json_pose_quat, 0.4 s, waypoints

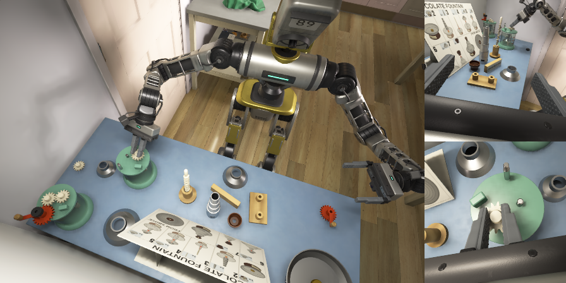R 466 -424 174, 62 -13 -77, -21 -98 0, 18. L 393 307 235, 27 -96 -7, -96 -26 -8, 110. Base. Camera 791 -78 926, -51 -11 -85, -27 96 4
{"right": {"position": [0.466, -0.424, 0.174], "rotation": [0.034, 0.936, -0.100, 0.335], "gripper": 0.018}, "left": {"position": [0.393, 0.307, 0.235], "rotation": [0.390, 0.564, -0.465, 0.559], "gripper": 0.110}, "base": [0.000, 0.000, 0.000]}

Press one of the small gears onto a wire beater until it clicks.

{"right": {"position": [0.466, -0.424, 0.154], "rotation": [0.034, 0.937, -0.087, 0.336], "gripper": 0.000}, "left": {"position": [0.393, 0.306, 0.235]}}
